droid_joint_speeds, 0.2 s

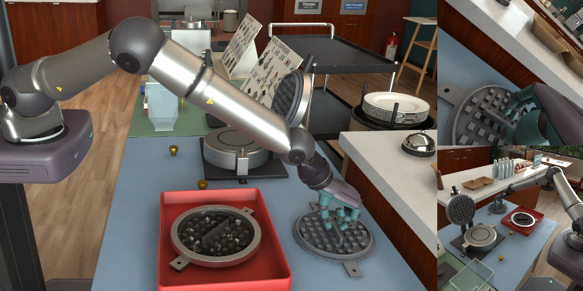R joints 30 67 28 63 -22 19 -13, 752 -133 36, 3 0 -100, 100 9 3, 15, tips 15 32 124, 24 62 125, 6 61 125, -10 40 66, -21 39 59. Torso joints 636. Base. Camera 468 -865 581, 2 90 -44, 100 -1 2

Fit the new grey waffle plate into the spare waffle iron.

[0.00, 0.01, -0.01, 0.01, 0.00, -0.02, 0.00, 0.93, 0.000, 0.015, 0.000, 0.000, -0.022, 0.000, 0.000, -0.021, 0.000, 0.000, 0.000, 0.000, 0.000, 0.000, 0.000, 0.000, 0.000, 0.000, 0.00]
